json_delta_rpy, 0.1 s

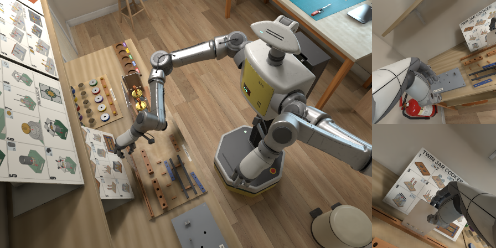R 806 -41 1017, 24 0 -97, 97 -2 24, 20, tips 16 33 135, 26 69 136, 7 69 135, -11 43 71. L 426 362 1254, 0 0 -100, -96 -27 0, 35, tips 14 -25 134, 26 -77 136, 7 -77 135, -11 -43 71. Base. Camera 659 554 2061, -15 -50 -85, -90 42 -8

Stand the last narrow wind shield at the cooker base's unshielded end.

{"right": {"grip": 0.17, "thumb": {"thumb_x": 0.3, "thumb_y": 1.3, "thumb_z": 0.7}, "index": {"index_x": -0.1, "index_y": -1.6, "index_z": 0.1}, "middle": {"middle_x": 0.0, "middle_y": -2.0, "middle_z": 0.0}}}
